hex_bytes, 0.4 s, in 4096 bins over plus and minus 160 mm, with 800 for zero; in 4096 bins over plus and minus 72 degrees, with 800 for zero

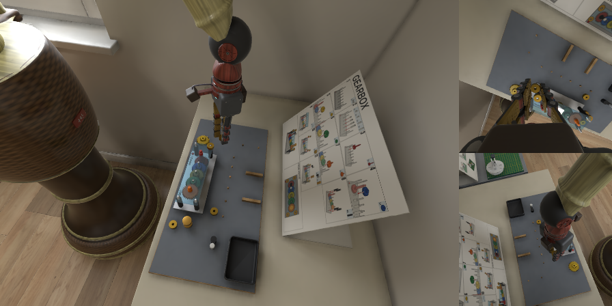R 12 489 406, -1 100 0, 33 0 -94, 20. Base. Camera 606, 5 82 57, 100 -6 0

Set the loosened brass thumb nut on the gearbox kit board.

85B813ABF800801A99E55800800800
